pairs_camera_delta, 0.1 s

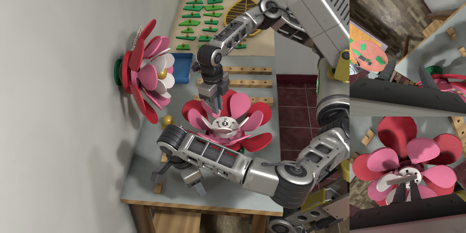R 145 -28 1282, 19 76 63, 62 -59 52, 13. L 61 187 1064, 32 62 71, -36 -62 70, 60. Base. Camera 1086, -10 -72 -69

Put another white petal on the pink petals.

R: position x=+2 y=+15 z=+15 rotation rx=-0.1 ry=-0.2 rz=+0.1 grip=-3 | L: position x=+0 y=+0 z=+0 | base forward=+0 left=+0 turn_left=+0.0
